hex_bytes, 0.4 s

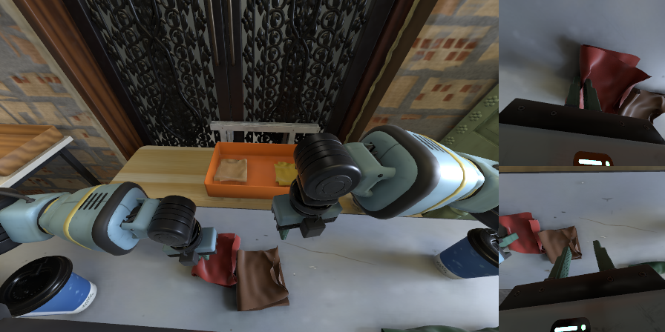R 101 370 160, 0 100 0, 99 0 16, 42. L -128 500 150, 7 100 0, 100 -7 4, 8. Base. Head 3 45. Camera 514, 0 71 71, 100 0 0

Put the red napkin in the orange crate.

8008008008008008009DC7FD87E61E800800800EFF800800800800800
